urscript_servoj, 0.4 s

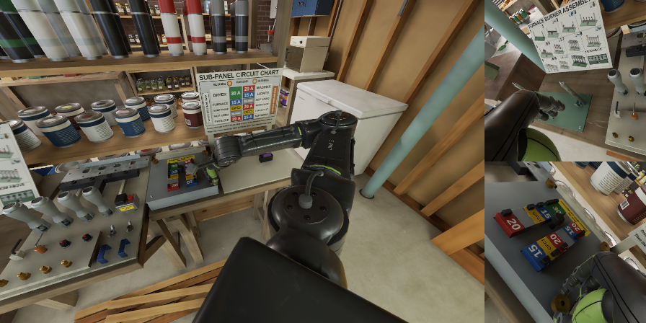R joints 78 95 -87 135 49 -68 73, 371 -392 908, 1 1 -100, 92 -40 1, 7, tips 11 31 124, 17 63 125, 7 45 63, -10 43 56, -22 41 51. L joints 101 30 -69 85 67 -95 49, 574 138 1145, 0 0 -100, -100 0 0, 96, tips 15 12 123, 21 -106 124, 4 -106 125, -13 -107 122, -28 -104 102. Torso joints 381. Base. Head -61 40. Camera 64 -75 1360, 37 -67 -64, -88 -48 0
servoj([1.3651, 1.6657, -1.5270, 2.3567, 0.8482, -1.1825, 1.2734]) # right
rq_move(235) # right
set_thumb([0.011, 0.031, 0.124]) # right
set_index([0.017, 0.063, 0.125]) # right
set_middle([0.007, 0.045, 0.063]) # right
set_ring([-0.010, 0.043, 0.056]) # right
set_little([-0.022, 0.041, 0.051]) # right
servoj([1.7710, 0.5274, -1.1960, 1.4782, 1.1769, -1.6655, 0.8608]) # left
rq_move(0) # left
set_thumb([0.015, 0.012, 0.123]) # left
set_index([0.021, -0.106, 0.124]) # left
set_middle([0.004, -0.106, 0.125]) # left
set_ring([-0.013, -0.107, 0.122]) # left
set_little([-0.028, -0.104, 0.102]) # left
set_torso([0.381])
set_base([0.000, 0.000, 0.0000])
set_head([-1.0660, 0.6971])

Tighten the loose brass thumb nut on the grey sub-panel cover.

servoj([1.3603, 1.5956, -1.5132, 2.3692, 0.8152, -1.3677, 1.4862]) # right
rq_move(255) # right
set_thumb([0.021, 0.059, 0.113]) # right
set_index([0.021, 0.034, 0.112]) # right
set_middle([0.007, 0.044, 0.063]) # right
set_ring([-0.010, 0.042, 0.056]) # right
set_little([-0.021, 0.041, 0.051]) # right
servoj([1.7717, 0.5283, -1.1955, 1.4811, 1.1774, -1.6668, 0.8626]) # left
set_base([0.000, 0.000, -0.0004])
